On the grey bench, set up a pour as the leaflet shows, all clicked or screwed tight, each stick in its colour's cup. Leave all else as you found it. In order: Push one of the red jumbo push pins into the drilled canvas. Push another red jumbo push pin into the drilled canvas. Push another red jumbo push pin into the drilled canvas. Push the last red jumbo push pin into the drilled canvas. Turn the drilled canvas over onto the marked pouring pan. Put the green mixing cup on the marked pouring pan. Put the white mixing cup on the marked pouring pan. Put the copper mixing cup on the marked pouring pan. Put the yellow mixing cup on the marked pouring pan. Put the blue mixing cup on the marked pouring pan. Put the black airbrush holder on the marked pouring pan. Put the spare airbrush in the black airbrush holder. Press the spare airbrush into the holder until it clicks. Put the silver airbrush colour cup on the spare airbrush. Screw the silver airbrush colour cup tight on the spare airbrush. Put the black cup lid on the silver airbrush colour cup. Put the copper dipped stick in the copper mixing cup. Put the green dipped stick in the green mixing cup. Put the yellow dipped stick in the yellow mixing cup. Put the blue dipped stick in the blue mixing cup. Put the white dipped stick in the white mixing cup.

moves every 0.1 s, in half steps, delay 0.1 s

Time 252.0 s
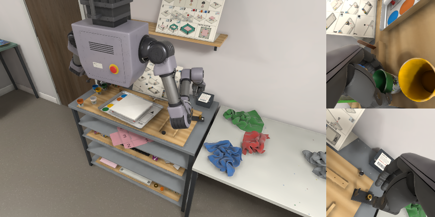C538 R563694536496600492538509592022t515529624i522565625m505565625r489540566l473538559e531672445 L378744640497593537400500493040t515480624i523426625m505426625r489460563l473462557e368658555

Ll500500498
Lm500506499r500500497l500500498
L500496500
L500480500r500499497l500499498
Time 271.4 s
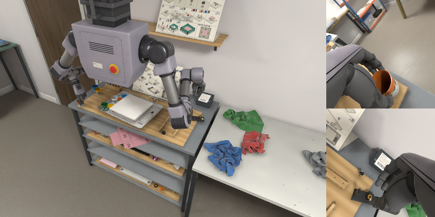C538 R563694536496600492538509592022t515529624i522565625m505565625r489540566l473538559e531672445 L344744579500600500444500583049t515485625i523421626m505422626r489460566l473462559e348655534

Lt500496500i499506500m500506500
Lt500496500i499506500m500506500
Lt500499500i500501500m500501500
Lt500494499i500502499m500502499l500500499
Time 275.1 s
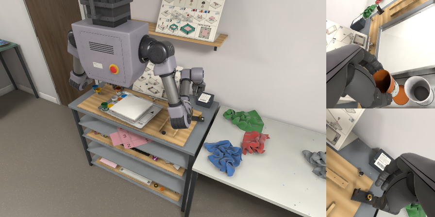C538 R563694536496600492538509592022t515529624i522565625m505565625r489540566l473538559e531672445 L418731603501600499401501512039t515481624i523427625m505428626r488457555l472460551e375671532

hold
L499500502
hold
hold
L501520503501498498500
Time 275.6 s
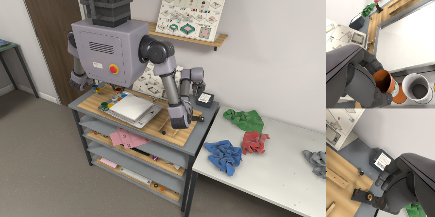C538 R563694536496600492538509592022t515529624i522565625m505565625r489540566l473538559e531672445 L417732603501600500401501512039t516481624i523427625m505428626r488457555l472460551e375671532

L500538504502498496500
L500546504502500496500
L501540503
L502532501
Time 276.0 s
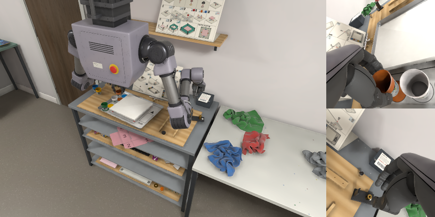C538 R563694536496600492538509592022t515529624i522565625m505565625r489540566l473538559e531672445 L417737604502600500401502511039t516481624i523427626m505428626r488457555l472460551e377672533

L500524500502500501500
hold
hold
hold
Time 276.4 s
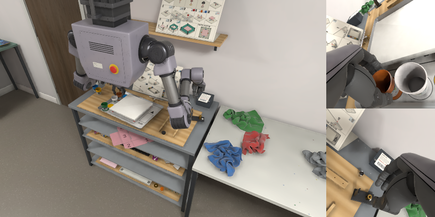C538 R563694536496600492538509592022t515529624i522565625m505565625r489540566l473538559e531672445 L417743604502600501401502511039t516481624i523427626m505428626r488457555l472460551e379672533

Lt500491499i500505499m500504499
Lt500497500i500502500m500502500
Lt500501500i500499500m500499500
hold
L500502500i500499500m500499500
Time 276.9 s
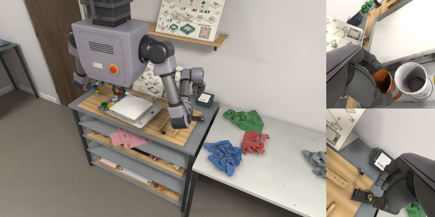C538 R563694536496600492538509592022t515529624i522565625m505565625r489540566l473538559e531672445 L417743604502600501401502511041t515483625i523426626m505427626r488457555l472460551e379672533

Lt500501500i500499500m500499500
Lt500503500i500497500m500497500
Lt500507500i501493500m500492500r500501503l500501502
Lt500507500i501492500m500491500r500501505l501502505
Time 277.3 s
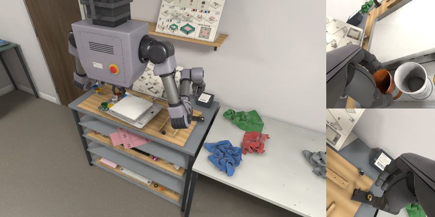C538 R563694536496600492538509592022t515529624i522565625m505565625r489540566l473538559e531672445 L417743604502600501401502511045t515485625i523424626m505425626r488457555l472460551e380672533

Lt500504500r500501505l501502506
Lt500501500r500501505l500502505
Lt500499500r500501505l500501504
Lr500501504
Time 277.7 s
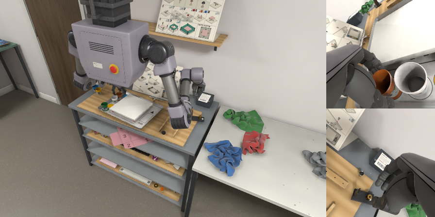C538 R563694536496600492538509592022t515529624i522565625m505565625r489540566l473538559e531672445 L417743604502600501401502511058t515490625i524417626m505417626r488458562l473462557e380672533

Lr500502503l500500502
Lr500501502
hold
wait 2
L500496500
